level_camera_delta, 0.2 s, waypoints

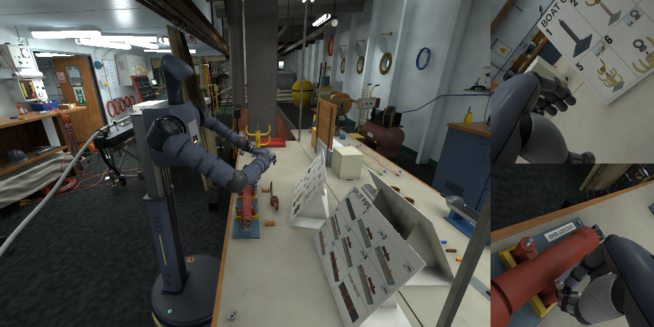R 28 626 1213, 0 100 0, -43 0 90, 4, tips 15 33 125, 15 60 127, 7 45 63, -10 43 56, -22 42 51. L 126 555 1370, 40 91 5, -89 38 24, 63, tips 15 -8 124, 20 -86 125, 4 -86 125, -12 -87 121, -27 -88 110. Base. Camera 708, -1 37 93, 100 3 0

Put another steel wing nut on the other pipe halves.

R500500500500500500504t500497499i499504499m500500500r500500500l500500500 L500500500500500500501t499501500i500500500m500500500r500500500l500497499 B500500500
